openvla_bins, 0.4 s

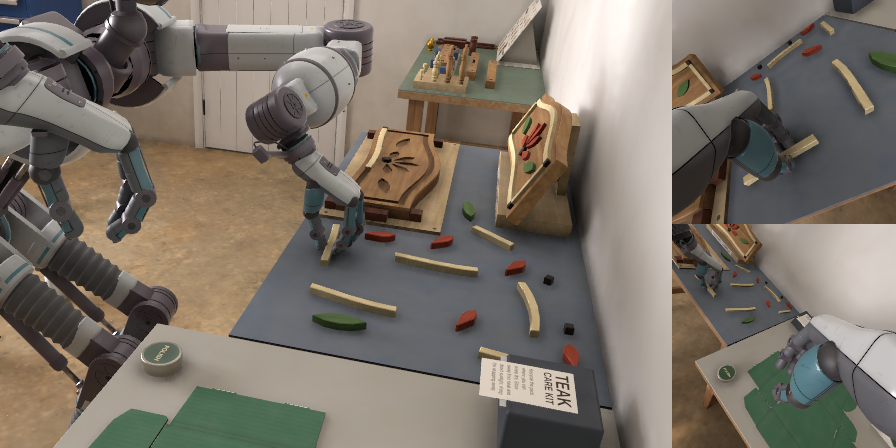R -260 -4 741, -6 89 44, 97 -5 23, 23, tips 21 36 153, 33 80 155, 9 80 154. L -9 33 1274, -6 90 44, -98 -14 15, 9, tips 22 -42 153, 33 -72 155, 9 -71 154. Camera 609, 6 -90 -44

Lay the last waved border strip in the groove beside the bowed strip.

128 128 128 128 128 128 50 128 128 128 128 128 128 128 128 128 129 121 124 128 128 128 0 128 128 128 128 128 128 128 128 128
